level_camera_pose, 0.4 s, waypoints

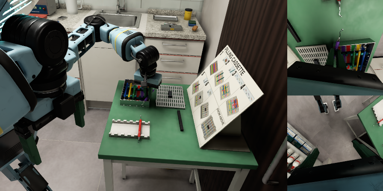R -158 335 327, 0 100 0, 48 0 88, 110. L 47 562 836, 7 99 15, -91 0 41, 9. Base. Camera 629, 3 56 83, 100 -5 0
R460584332500600500548500588110 L512640459507599515409500541009 B500500500

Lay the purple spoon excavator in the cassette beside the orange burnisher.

R461584332 L505643476502599517401500510000
